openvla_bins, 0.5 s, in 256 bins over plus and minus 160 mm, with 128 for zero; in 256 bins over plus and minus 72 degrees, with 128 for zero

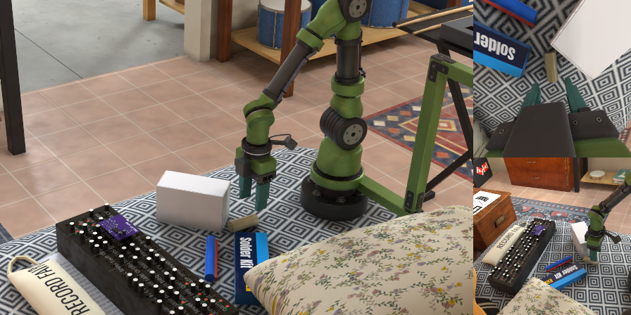R 38 96 1838, -5 87 49, -59 -42 69, 50. Camera 1624, 5 -87 -49

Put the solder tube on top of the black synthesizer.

128 143 136 128 133 131 136
